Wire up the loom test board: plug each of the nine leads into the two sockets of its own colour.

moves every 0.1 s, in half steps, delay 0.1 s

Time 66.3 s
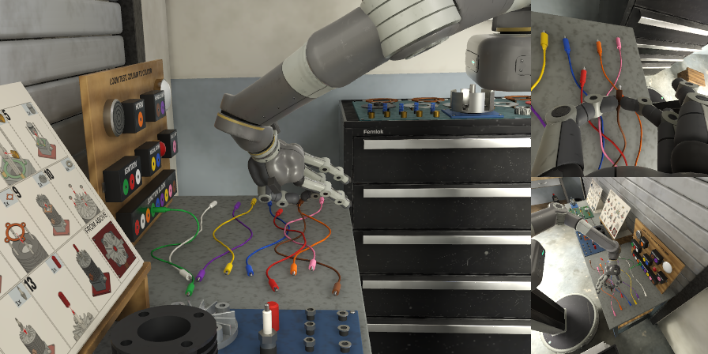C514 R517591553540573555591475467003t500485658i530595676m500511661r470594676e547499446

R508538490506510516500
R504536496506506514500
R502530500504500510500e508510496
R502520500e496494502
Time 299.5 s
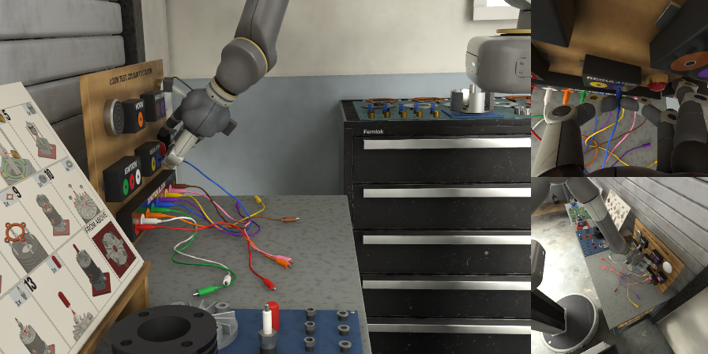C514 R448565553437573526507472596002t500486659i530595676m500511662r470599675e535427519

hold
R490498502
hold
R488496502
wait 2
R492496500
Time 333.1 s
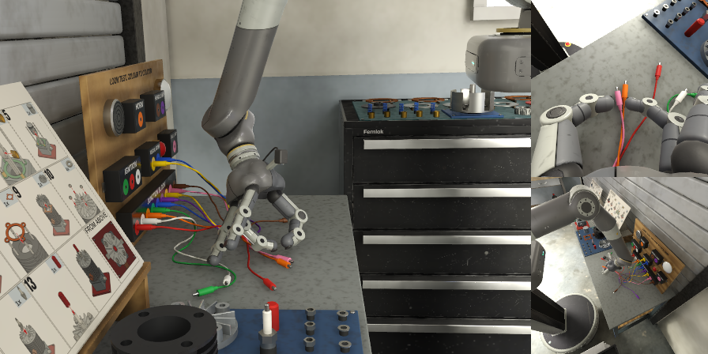C514 R504598503534575443423488438016t500479657i530625657m500519660r470625657e521458525

R500512500t500501500m500499500
R500506500t500505500m500495500
R500504500
Rm500495500
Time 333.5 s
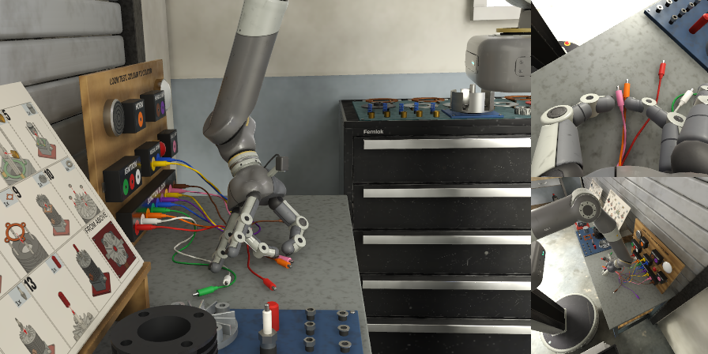C514 R504600503534575443423488437010t500482657i530625657m500515660r470625657e521460525

Rt500503500m500495500
R500502500t500503500m500495500
R502506500t500503500m500495500
R502506500t500500499m500498498
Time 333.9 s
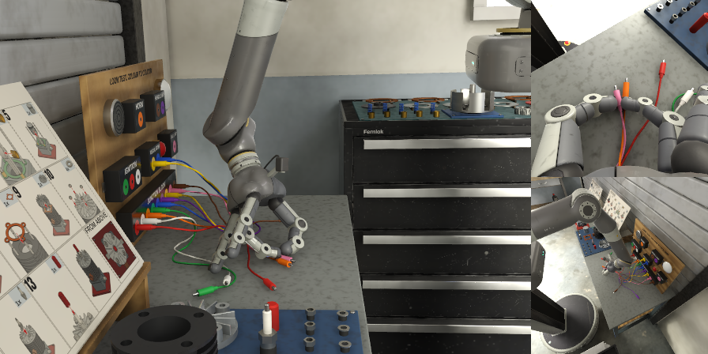C514 R504601503534575443423488437004t500485658i530625657m500512661r470625657e521460525

R500504500t500509494i500497503m500484489r500497502
Rt500517488i500493506m500472479r500494505
Rt500522484i500493506m500467473r500492506
Ri500492506r500492506
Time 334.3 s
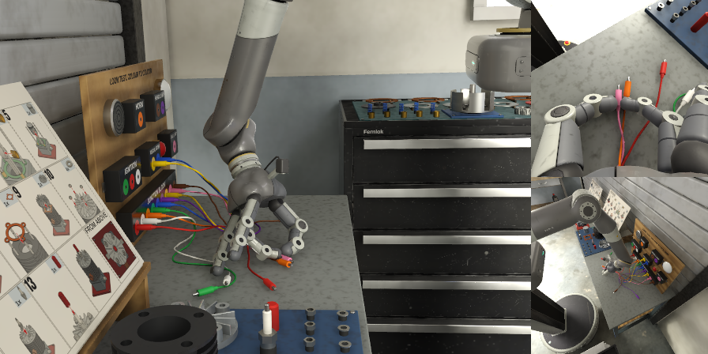C514 R504601503534575443423488437003t500484658i530619662m500511659r470621660e521460525

Rt500524483i500492506m500466473r500492506
R502502500i500492506m500466473r500492506
R502498500i500492505
R502492500i500492505m500465473r500492506
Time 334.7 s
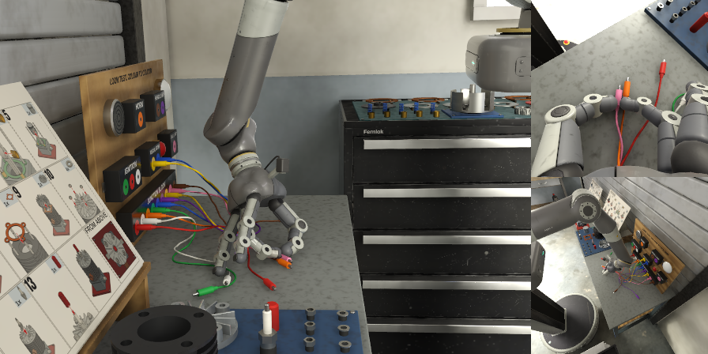C514 R504601503533575443423487438003t500484659i530610668m500510659r470617663e521460525

R502486500t500525481i500493504m500465472r500492505
R500480500i500492504r500492505
R500474500i500493504m500465471r500492505
R500474500500500498500t500526481i500494503r500492505e506480504
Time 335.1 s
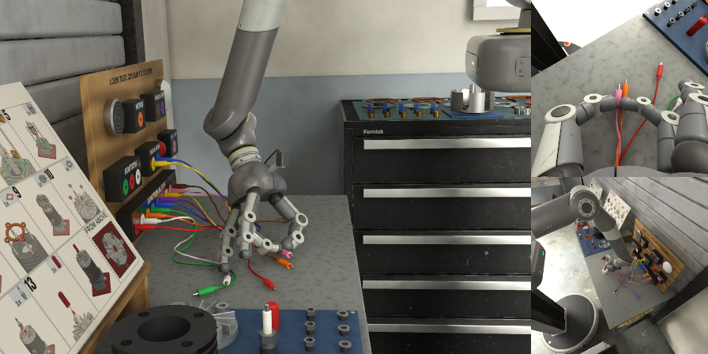C514 R504596503534575443423488438002t500484660i530601673m500510660r470607669e522456524

R500476500i500494503r500492505e506482506
R500484500i500496502r500491504
hold
Ri500498501r500495502
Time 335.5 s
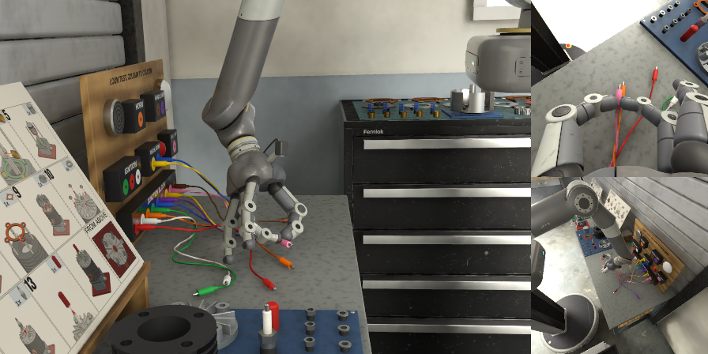C514 R504593503534575443423488438002t500485660i530596676m500510660r470597675e523453525

hold
hold
R498500500500504500500
R496500500500506500500
R490498498500512500500
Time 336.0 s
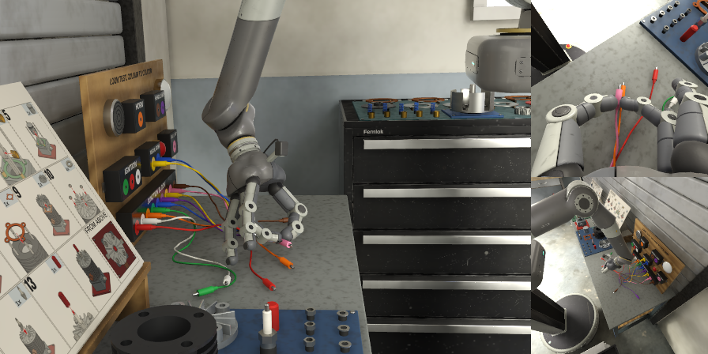C514 R504593503533575443422488439002t500485660i530595677m500510660r470595676e523453525

R484498496500520500500
R480498494500526500500
R476500494500532500500
R476502492500532500500
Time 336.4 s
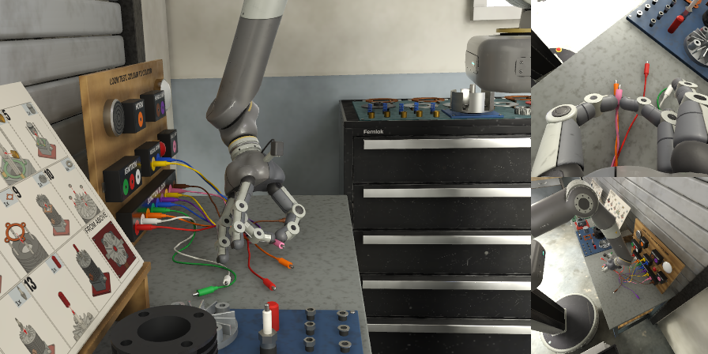C514 R500593502524575438413489452002t500485660i530595677m500510660r470595676e524452528

R480506492500530502500
R482510496500526502500
R488514498500524500500
R490520496500518500500
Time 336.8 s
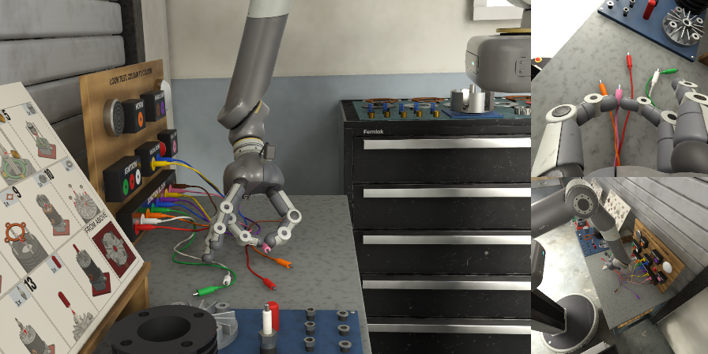C514 R495595500510575435405488473002t500485660i530595677m500510660r470595676e524452531

R494524498
R498522500
R498520502t500526480m500464470r500498501
R498518500t500522483i500504498m500469476r500502499
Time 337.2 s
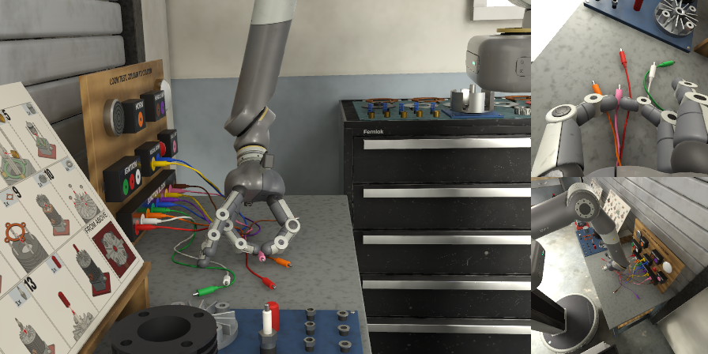C514 R494598500504575434404486477002t500485660i530595677m500510660r470597675e524454533

Rt500510492i500516491m500486490r500510495
Rt500498497i500520488m500504498r500521487
Rt500494498i500524483m500509500r500515491
Rt500493499i500516489m500510500r500517488
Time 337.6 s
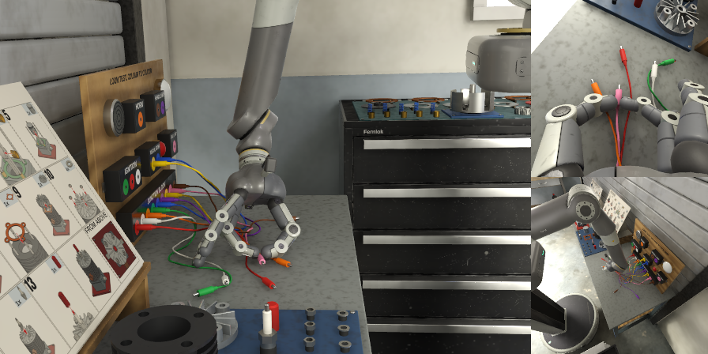C514 R494600500504575434404486478004t500485658i530610668m500511659r470612667e523455532

Rt500493500i500511491m500507501r500514488
Rt500495500r500512489
Rm500499500r500502498
Rm500499500r500501499
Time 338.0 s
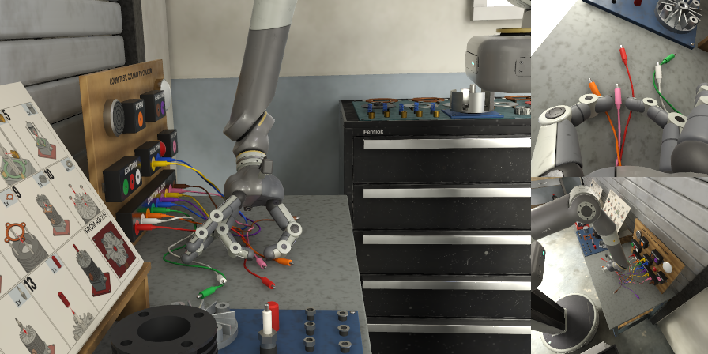C514 R494600500506575434403488478018t500478657i530624657m500519660r470626656e523456532

hold
Rr500501499
Rt500500501r500501499
Rt500501501
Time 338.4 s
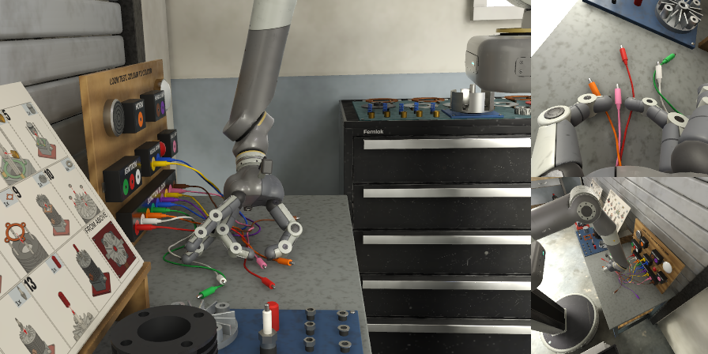C514 R494600500506575434403488478018t500477657i530624657m500519660r470624657e523456532

R500496500
R500488500t500502500
R500478502
R502470504500496500500
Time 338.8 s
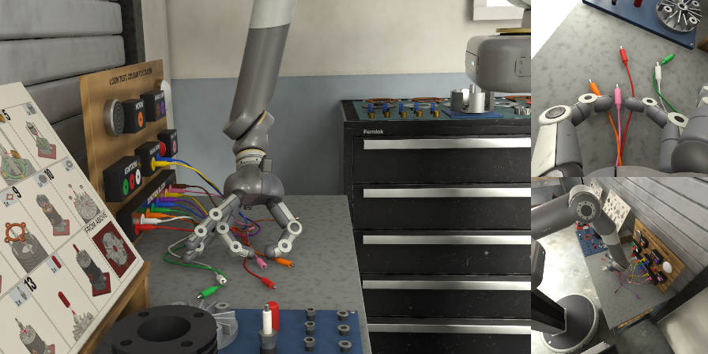C514 R494598500506575434403488478017t500478658i530624657m500519660r470624658e524454532

R502472504500486500500
R504478504500476500500
R504482506500468500500
R508484508500464500500
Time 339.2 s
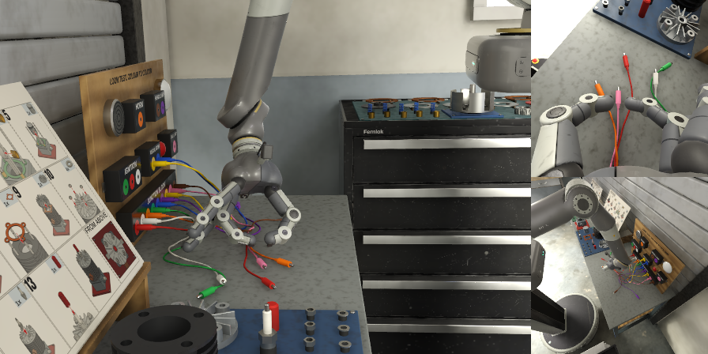C514 R495592501514575436407488466016t500479658i530624657m500519660r470624658e524451528

R510488510500468500500
R510492510500472498500
R510496510500482498500
R508498510500492500500
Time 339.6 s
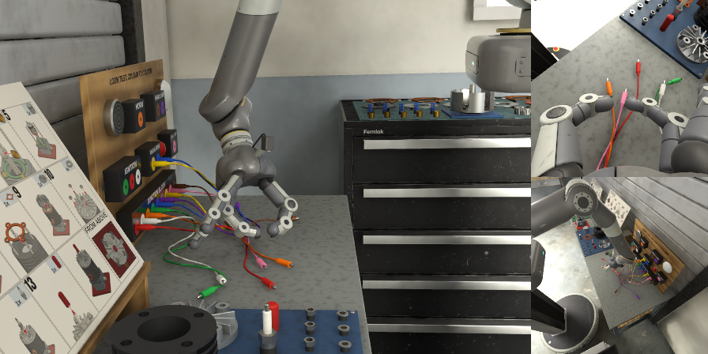C514 R497590503529575441417488445016t500479658i530624657m500519660r470624658e523452526

R506498506e502498510
hold
hold
hold
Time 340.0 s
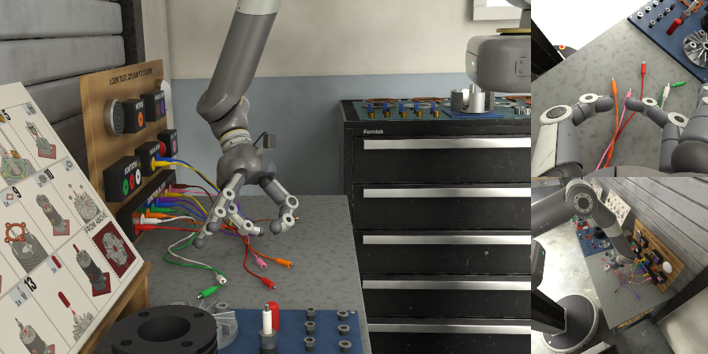C514 R498590504530575441418488444016t500479658i530624657m500519660r470624658e523452527

R500500500500498500500
Rm500501500
R506504496
R512510492500502500500
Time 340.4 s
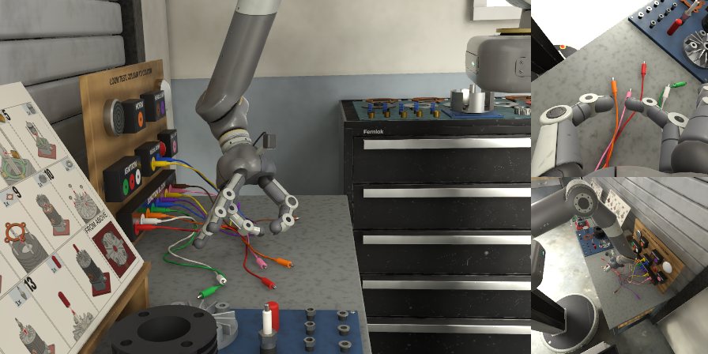C514 R498590504530575441419488443017t500479658i530624657m500519660r470624658e523452526

R516514486500504500500
R518518480500504500500
R518522478500504500500
R516524480
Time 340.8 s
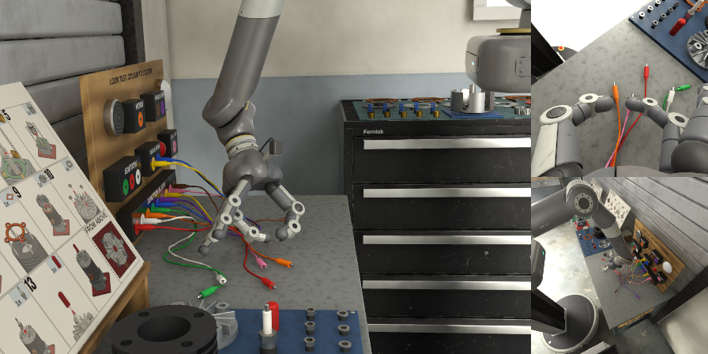C514 R502594500529575441417488445017t500479658i530624657m500519660r470624658e523453525

R510524486500502500500
R506522492
R502518498
R500512500t500501500m500498500r500501499
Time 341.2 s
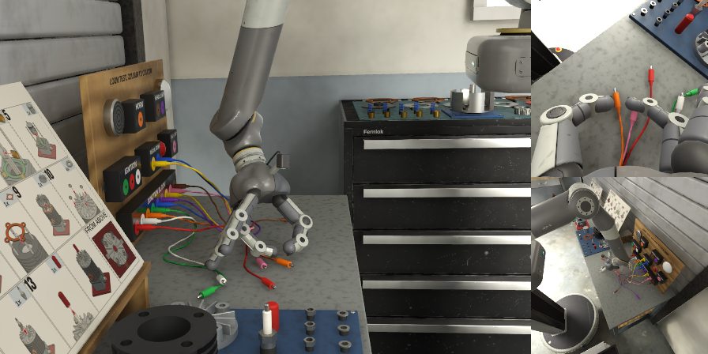C514 R504599498528575440417489446017t500479658i530624657m500519660r470624658e522457525

R500508500t500505500m500495500
R500504500
Rm500495500
Rt500504500m500495500
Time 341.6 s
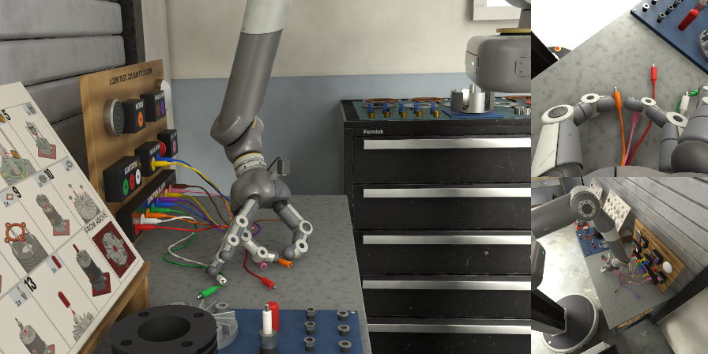C514 R504600498528575440417488446009t500483658i530624657m500515660r470623659e521458525

R500502500m500495500
R500506500t500504500m500495500
R500506500t500500499m500498499
Rt500510494i500497503m500483490r500499500
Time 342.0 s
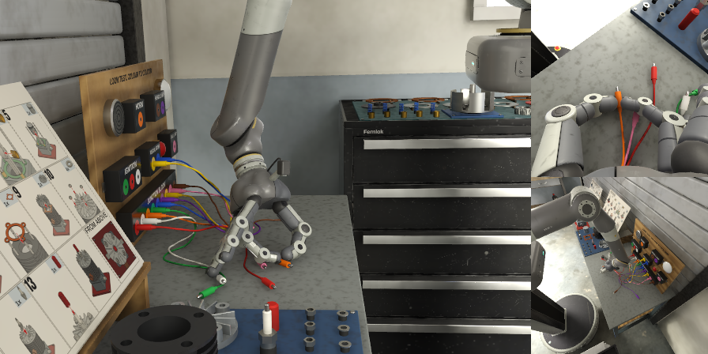C514 R504601498528575440417488446003t500485658i530624657m500512661r470623659e521458525

Rt500518488i500494505m500471479r500496504
Rt500523483i500493506m500465471r500492506
Rt500524482i500492506m500465471r500491507
Ri500492506m500465471
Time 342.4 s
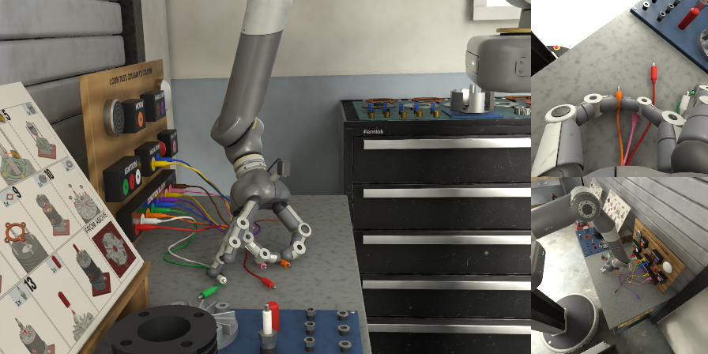C514 R504601498528575440417488446003t500485659i530619662m500511660r470620661e521458525

R502502500t500525481i500492506r500492506
R502500500i500492505
R502494500i500492505m500465471r500492506
R504486500i500492505
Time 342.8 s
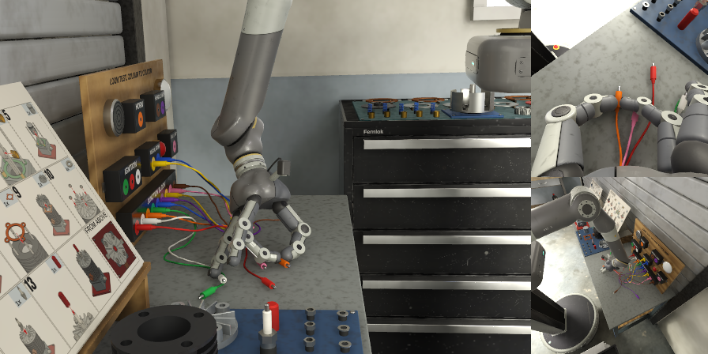C514 R504600498527575440417487446002t500485659i530609668m500510660r470617663e522457525

R502478500i500492505r500492505
R500474500i500492504r500492505
R500474500i500492504r500492505
R500476500i500494503r500492505
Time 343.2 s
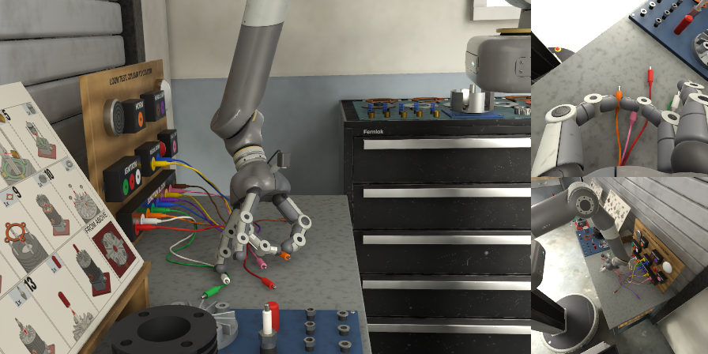C514 R504596498528575440417488446002t500485659i530600674m500510660r470607670e523453524

R500486500
R500494500
hold
hold
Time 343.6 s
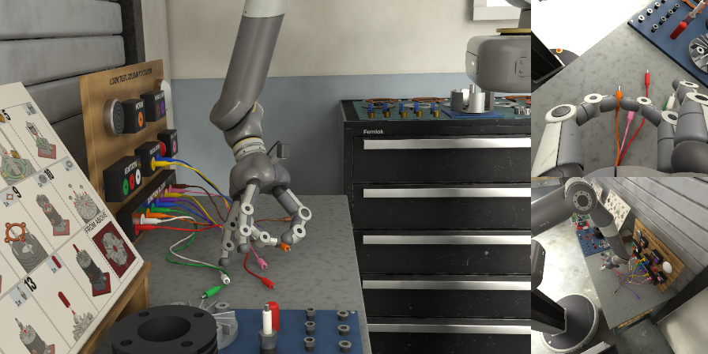C514 R504593498528575440417488446002t500485659i530595676m500510660r470601674e523451524

R500492500
R500484502498502502500
R498476506496508506500
R494468512492514512500
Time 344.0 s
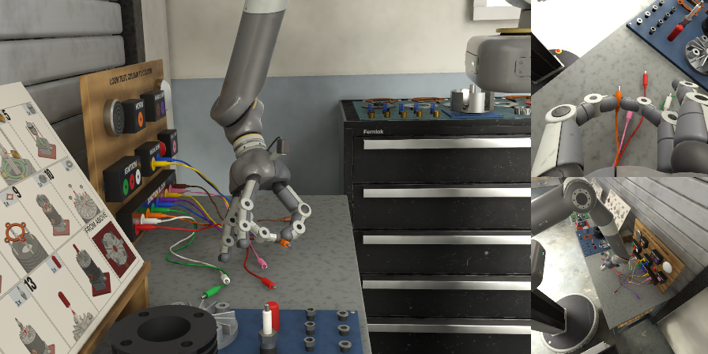C514 R504590498525575438415486448002t500485659i530595676m500510660r470601674e524448526

R488462522490524518500
R482460528490532520500e535452568
R474454532494544518500
R464448532496554514500
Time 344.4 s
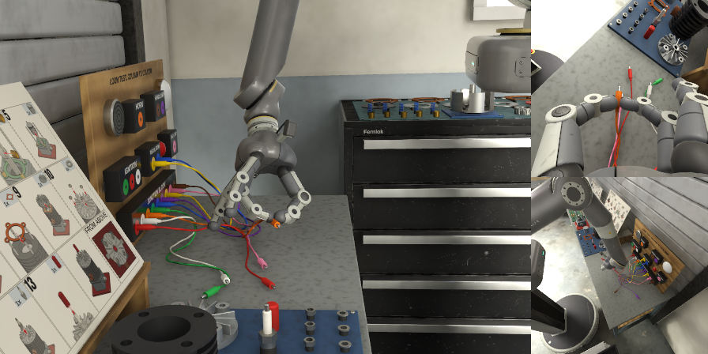C514 R499581504498573431409471472002t500485659i530595676m500510660r470601674e532438538

R458448529498560508500
R454450527498564502500
R454452525500568500500
R456454523500566500500
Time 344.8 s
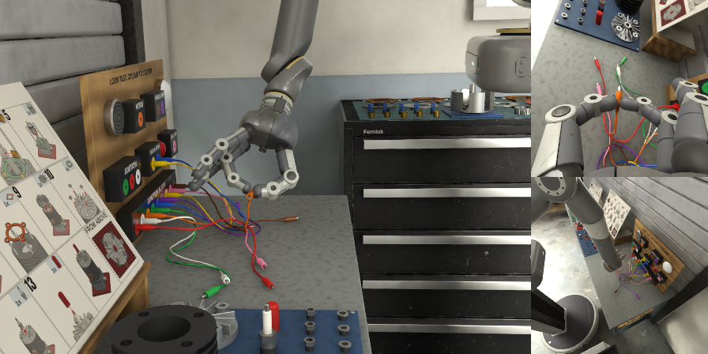C514 R488569510464572440407468518002t500485659i530595676m500510660r470601674e542425544

R460458519500562500500
R462462518500558502500
R464464518500556502500
R462464518500554500500e509464436
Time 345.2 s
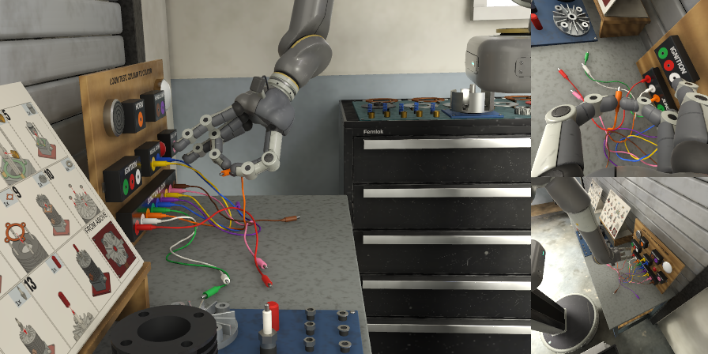C514 R479561515441572462424468557002t500485659i530595676m500510660r470601674e548416541

R460464515502556500500e503466406
R456460515502558502500e509468402
R454458515502558502500e513472406
R456458517502554500500e513478410
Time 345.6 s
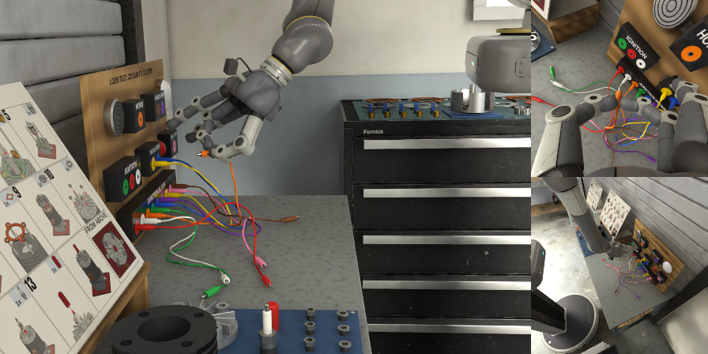C514 R470552520431572490455469584002t500485659i530595676m500510660r470601674e550409523

R456460517502548500500e513484408
R454462515504546502500e511492406
R454464513506542502500e509500410
R454464513506538502500e507508412
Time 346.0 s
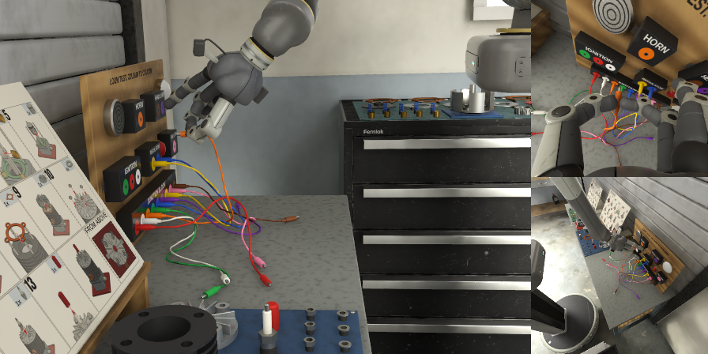C514 R461544525432572515487468594002t500485659i530595676m500510660r470601674e553407505

R450470513506534500500e501518408
R446478511506528500500
R450484505504518502500
R464490500
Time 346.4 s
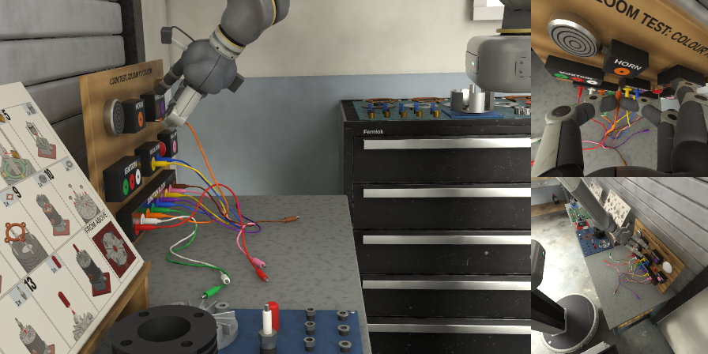C514 R451540528437572530506466594002t500485659i530595676m500510660r470601674e552412488

R480496502
hold
hold
hold
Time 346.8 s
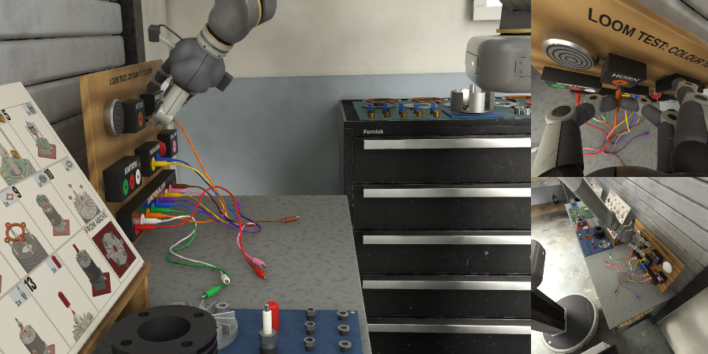C514 R448539528437571531507465593002t500485659i530595676m500510660r470601674e551413486

hold
R496500502
R492502504
R490502504
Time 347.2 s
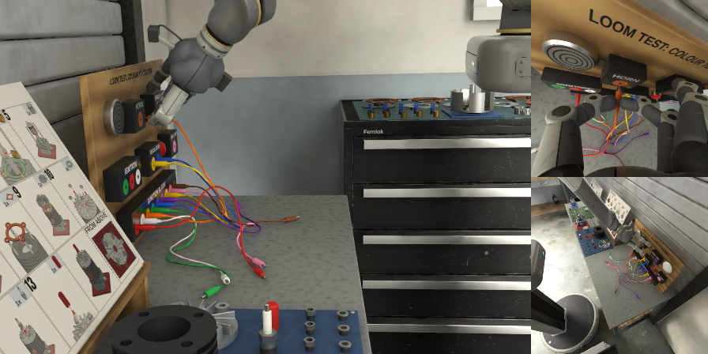C514 R448540528437571531507465593002t500485659i530595676m500510660r470601674e550414486

R490500502
R492498500
R494498500
R494500500
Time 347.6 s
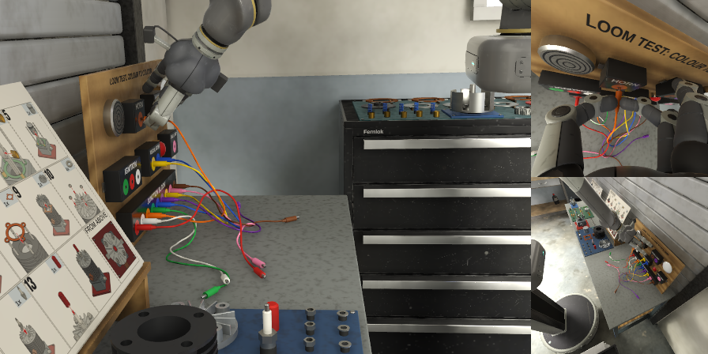C514 R446540528437571531507465593002t500485659i530595676m500510660r470601674e550415486

R492500500
R492498502
hold
hold
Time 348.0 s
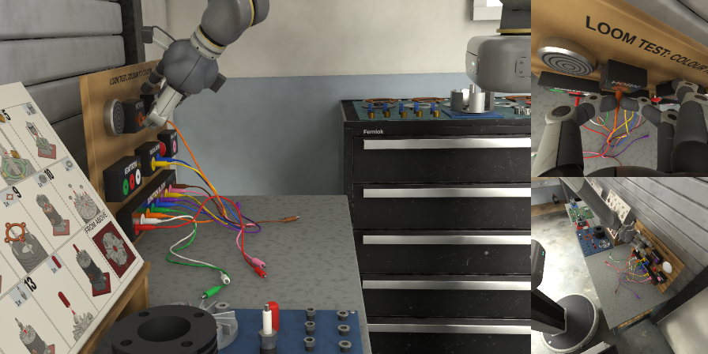C514 R445540528437571531507465593002t500485659i530595676m500510660r470601674e549415485

R492498502
hold
R492496502
R490496502
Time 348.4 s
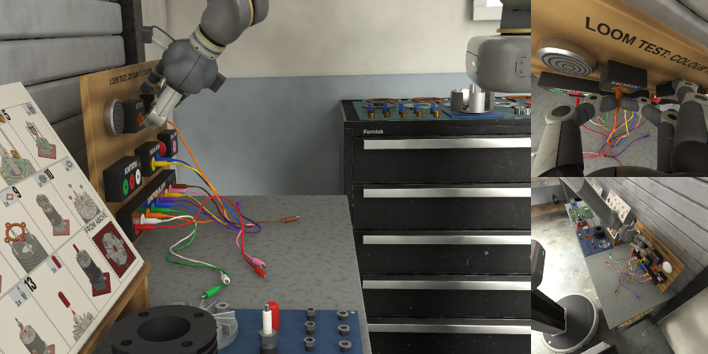C514 R445540528437571531507465593002t500485659i530595676m500510660r470601674e549415485

hold
R490496504
hold
hold
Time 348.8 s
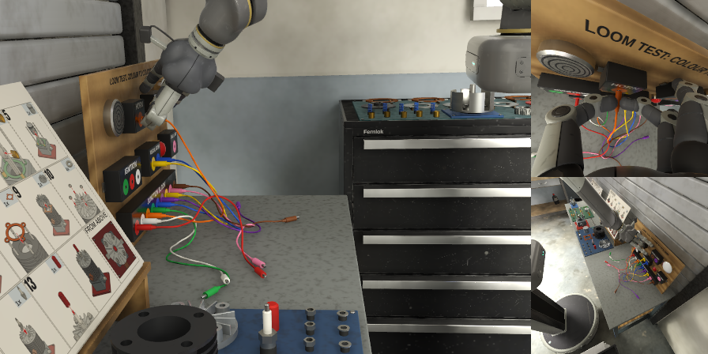C514 R444539529437571531506465593002t500485660i530595676m500510660r470601674e549416485

hold
R494498502
R492498502
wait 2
R494498502
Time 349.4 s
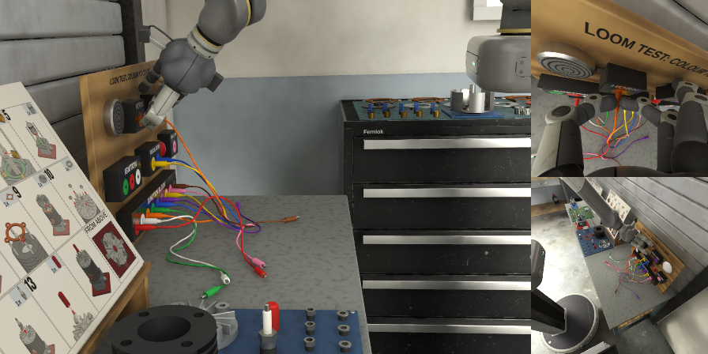C514 R444539529437571531507465593002t500485660i530595676m500510660r470601674e549416485

R496500502
R500500500
R502500500
hold
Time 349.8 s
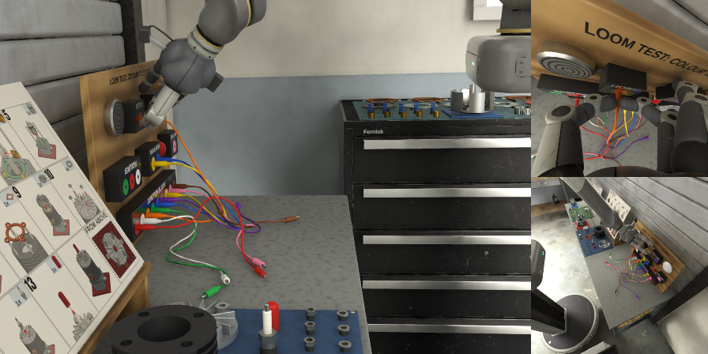C514 R444539529437571531507465593002t500485660i530595676m500510660r470601674e549416485

hold
R498500502
R494500502
R490500502
R486500502
